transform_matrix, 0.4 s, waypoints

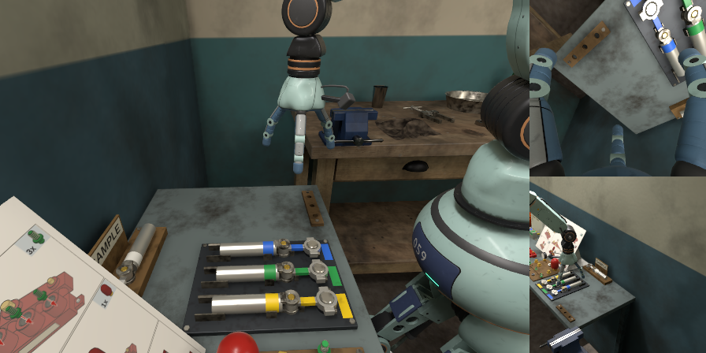R 332 -123 201, 1 -1 -100, 93 37 1, 142, tips 0 -82 147, 71 41 147, -71 41 147. Base. Camera 422 414 432, -3 -88 -48, -100 4 -1
matrix: -0.369 0.929 0.012 0.332 0.929 0.370 -0.006 -0.123 -0.010 0.009 -1.000 0.201; gripper: 0.142; thumb: 0.000 -0.082 0.147; index: 0.071 0.041 0.147; middle: -0.071 0.041 0.147
base: 0.000 0.000 0.000

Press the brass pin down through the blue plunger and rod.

done
